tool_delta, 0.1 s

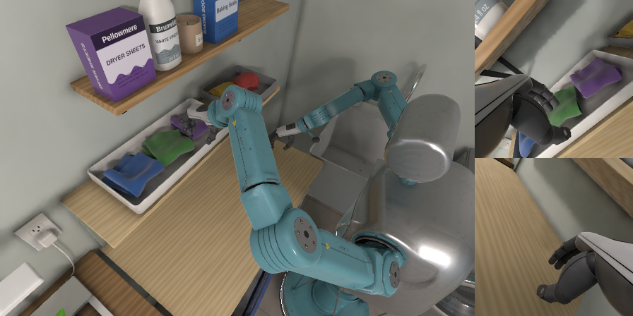R 210 823 802, -15 99 2, -98 -15 11, 42, tips 15 18 124, 21 75 125, 4 76 125. L -89 500 526, -15 98 10, 81 18 -55, 43, tips 15 -18 124, 21 -75 125, 4 -75 125. Base. Camera 1787, 2 75 66, 100 -3 0

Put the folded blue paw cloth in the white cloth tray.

R500500500500500500501t500500500i500500500m500500500 L509501500500500500500t500500500i500500500m500500500
